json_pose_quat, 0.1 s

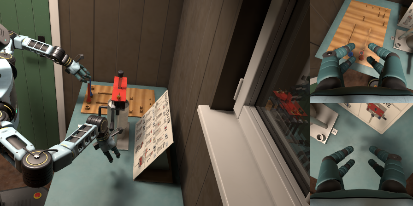R 506 -250 909, 33 9 -94, 26 -97 0, 34, tips 19 -25 131, 19 25 131, -19 25 131, -19 -25 131. L 482 334 976, 71 0 -71, 1 -100 0, 28, tips 19 23 131, 19 -22 131, -19 -22 131, -19 22 131. Base. Camera 263 -1161 1870, 34 75 -57, 94 -33 13
{"right": {"position": [0.506, -0.250, 0.909], "rotation": [0.024, -0.977, -0.127, -0.171], "gripper": 0.034, "thumb": [0.019, -0.025, 0.131], "index": [0.019, 0.025, 0.131], "middle": [-0.019, 0.025, 0.131], "ring": [-0.019, -0.025, 0.131]}, "left": {"position": [0.482, 0.334, 0.976], "rotation": [0.002, -0.924, -0.002, -0.382], "gripper": 0.028, "thumb": [0.019, 0.023, 0.131], "index": [0.019, -0.022, 0.131], "middle": [-0.019, -0.022, 0.131], "ring": [-0.019, 0.022, 0.131]}, "base": [0.000, 0.000, 0.000]}

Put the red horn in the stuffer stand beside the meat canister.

{"right": {"ring": [-0.019, -0.026, 0.131]}, "left": {"position": [0.486, 0.334, 0.966], "rotation": [0.000, -0.924, 0.002, -0.382], "gripper": 0.029, "index": [0.019, -0.023, 0.131], "middle": [-0.019, -0.023, 0.131], "ring": [-0.019, 0.023, 0.131]}}
